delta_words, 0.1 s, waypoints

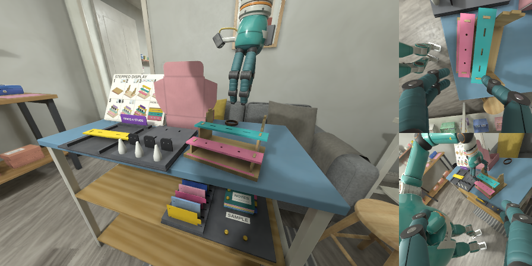R 262 -162 31, -63 55 54, 77 43 46, 126, tips 0 -75 146, 12 74 147, -12 74 147. L 106 44 335, -2 100 1, 49 0 87, 58, tips 0 39 146, 12 -37 147, -12 -37 146. Base. Head 46 23. Camera 251, 0 40 92, 100 0 0

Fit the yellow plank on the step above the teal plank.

R down 1 away 1 tipaway 0 L left 50 up 10 cw 1 close 1t500500500i500501500m500501500 B499500500
